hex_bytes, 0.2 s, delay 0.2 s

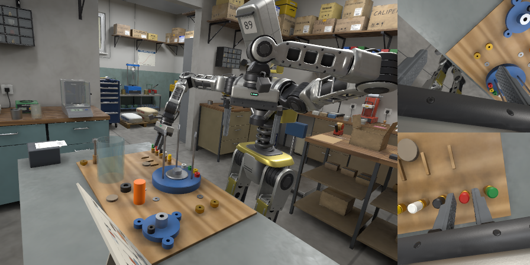R -178 393 1109, -27 94 -21, -62 0 78, 26. L 144 150 570, 0 100 0, -95 0 30, 110. Base. Camera 1301, 2 26 96, 100 -9 0

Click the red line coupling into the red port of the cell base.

7FC800805800800800C29800800800800800800000800800800
